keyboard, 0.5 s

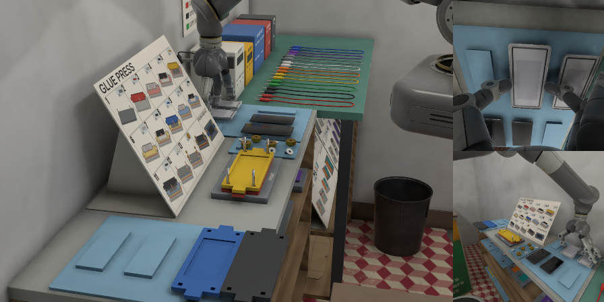R -47 591 1673, 0 100 -2, 24 2 97, 56, tips 0 -41 165, 30 123 159, 0 38 165, -30 119 162. Base. Camera 616, 0 39 92, 100 1 0

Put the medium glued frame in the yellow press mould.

> r6 s1 x20 thumb 0 6 -3 index 0 -9 8 middle 0 -3 3 ring 0 -9 9
